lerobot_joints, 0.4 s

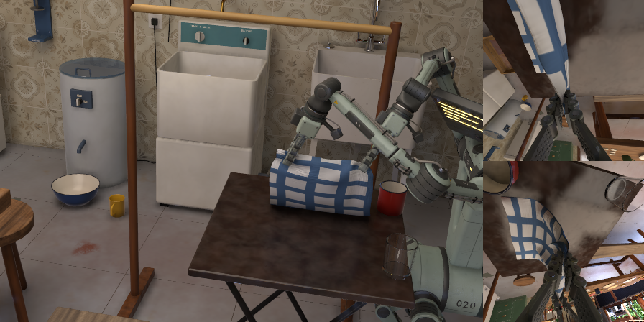R joints 148 -14 -105 71 -51 64 -94, 464 291 971, 45 30 -84, 0 94 34, 4. L joints 116 43 -81 62 98 -100 25, 673 307 973, 34 -20 -92, 0 98 -21, 4. Torso joints 135. Camera 584 1843 1664, 13 -90 -42, -98 -17 6
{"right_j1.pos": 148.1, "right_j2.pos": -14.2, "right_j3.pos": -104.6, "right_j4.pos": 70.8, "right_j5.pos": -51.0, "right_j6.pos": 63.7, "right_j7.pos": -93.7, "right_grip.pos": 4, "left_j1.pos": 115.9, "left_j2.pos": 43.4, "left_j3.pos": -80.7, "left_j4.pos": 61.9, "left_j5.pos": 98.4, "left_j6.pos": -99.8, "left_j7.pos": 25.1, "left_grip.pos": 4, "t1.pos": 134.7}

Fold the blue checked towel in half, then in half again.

{"right_j1.pos": 152.7, "right_j2.pos": -12.8, "right_j3.pos": -102.7, "right_j4.pos": 67.7, "right_j5.pos": -51.8, "right_j6.pos": 65.2, "right_j7.pos": -92.8, "right_grip.pos": 5, "left_j1.pos": 119.9, "left_j2.pos": 42.4, "left_j3.pos": -77.1, "left_j4.pos": 55.5, "left_j5.pos": 101.0, "left_j6.pos": -99.8, "left_j7.pos": 25.2, "left_grip.pos": 5, "t1.pos": 133.8}
